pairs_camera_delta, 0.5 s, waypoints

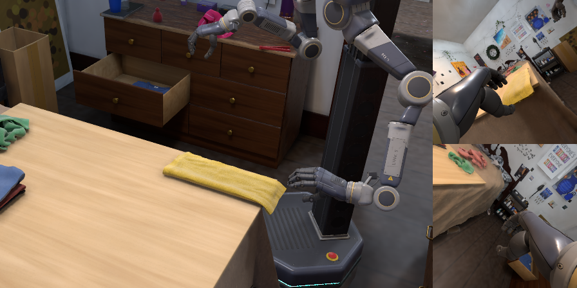R -62 -341 1916, -30 78 55, -94 -32 -6, 39, tips 15 20 124, 22 74 126, 4 74 125, -13 75 122, -28 77 109. L 237 129 1453, -73 39 56, 58 78 22, 54, tips 15 -12 125, 21 -81 125, 4 -81 125, -13 -82 121, -28 -84 109. Base. Camera 943, 5 -84 -54

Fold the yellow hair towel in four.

R: position x=+0 y=+0 z=+0 grip=-1 thumb thumb_x=+0 thumb_y=+0 thumb_z=+0 index index_x=+0 index_y=+0 index_z=+0 middle middle_x=+0 middle_y=+0 middle_z=+0 ring ring_x=+0 ring_y=+0 ring_z=+0 little little_x=+1 little_y=+0 little_z=+0 | L: position x=-12 y=+6 z=+10 rotation rx=+0.0 ry=+0.2 rz=+0.7 grip=+6 thumb thumb_x=+0 thumb_y=+4 thumb_z=+0 index index_x=+0 index_y=-4 index_z=+0 middle middle_x=+0 middle_y=-4 middle_z=+0 ring ring_x=+0 ring_y=-4 ring_z=+0 little little_x=+0 little_y=-3 little_z=+0 | base forward=+0 left=+0 turn_left=-0.1
